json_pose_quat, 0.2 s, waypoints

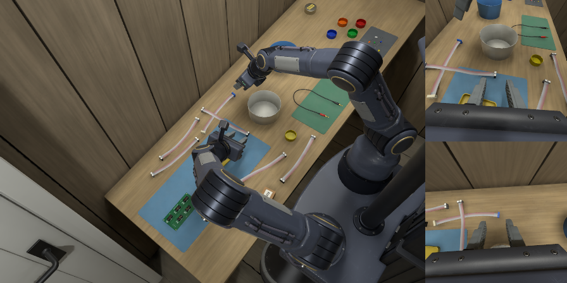R 562 -149 119, 53 1 -85, 3 -100 0, 36. L 444 22 81, 9 -78 -61, -99 -11 0, 36. Base. Camera 57 481 1108, 38 -33 -86, -77 -63 -9
{"right": {"position": [0.562, -0.149, 0.119], "rotation": [0.002, -0.961, -0.013, -0.275], "gripper": 0.036}, "left": {"position": [0.444, 0.022, 0.081], "rotation": [0.293, 0.671, -0.598, 0.326], "gripper": 0.036}, "base": [0.000, 0.000, 0.000]}

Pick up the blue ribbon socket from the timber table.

{"right": {"position": [0.568, -0.149, 0.105], "rotation": [-0.010, -0.968, 0.034, -0.247]}, "left": {"position": [0.446, 0.011, 0.072], "rotation": [0.292, 0.672, -0.596, 0.328]}}
